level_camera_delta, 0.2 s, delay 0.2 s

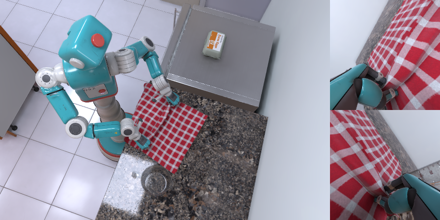R -57 1201 287, 1 100 -1, 82 -1 -57, 1, tips 10 20 82, 14 30 82, 3 31 82, -9 30 81, -18 30 72. L 70 1201 482, 2 100 -1, -83 3 55, 1, tips 11 -14 82, 13 -24 79, 3 -25 80, -8 -28 80, -17 -30 72. Camera 2122, 2 93 36, 100 -3 0

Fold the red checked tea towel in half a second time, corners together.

R501500500500500500499t507538473i495479485m501489494r501498499l500500500 L501500500500500500499t505463479i497514489m501508496r500500500l500500500
